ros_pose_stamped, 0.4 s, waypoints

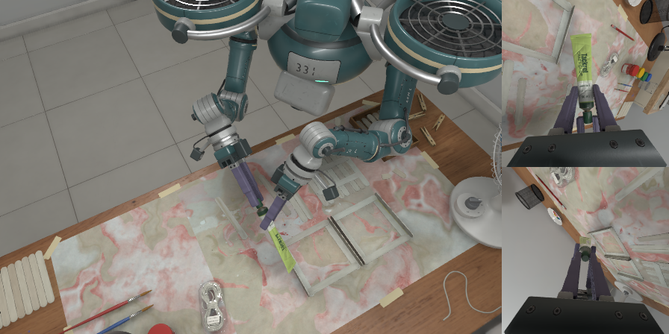R 446 -48 918, 53 63 -57, -80 15 -58, 16. L 474 -9 888, 47 -29 -84, 82 -21 53, 29. Camera 829 73 1670, -52 -18 -84, -30 96 -2
right_pose: {position: {x: 0.4455, y: -0.0482, z: 0.9177}, orientation: {x: -0.652, y: 0.599, z: 0.022, w: 0.463}}
right_gripper: {position: 0.0158}
left_pose: {position: {x: 0.4743, y: -0.0092, z: 0.8881}, orientation: {x: 0.771, y: 0.569, z: 0.107, w: 0.266}}
left_gripper: {position: 0.0286}

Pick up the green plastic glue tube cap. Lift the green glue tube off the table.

right_pose: {position: {x: 0.4459, y: -0.0479, z: 0.9176}, orientation: {x: -0.297, y: 0.833, z: 0.237, w: 0.402}}
right_gripper: {position: 0.0133}
left_pose: {position: {x: 0.4743, y: -0.0096, z: 0.8886}, orientation: {x: 0.771, y: 0.569, z: 0.107, w: 0.267}}
left_gripper: {position: 0.0261}
